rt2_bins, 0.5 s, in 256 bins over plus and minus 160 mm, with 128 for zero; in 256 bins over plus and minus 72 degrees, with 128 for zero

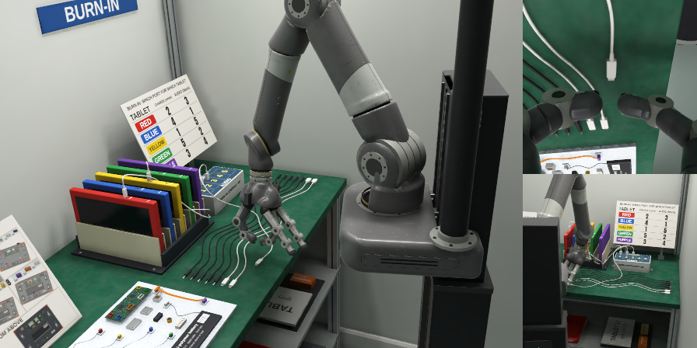R 401 -115 62, 5 24 -97, -92 38 4, 13, tips 0 -19 158, 30 125 157, 0 17 160, -30 125 157. Base. Camera 108 1139 854, 19 -89 -41, -98 -18 -6

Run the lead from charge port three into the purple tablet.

0 124 123 103 128 128 130 237 128 128 128 128 128 128 128 127 128 128 128 128 128 128 128
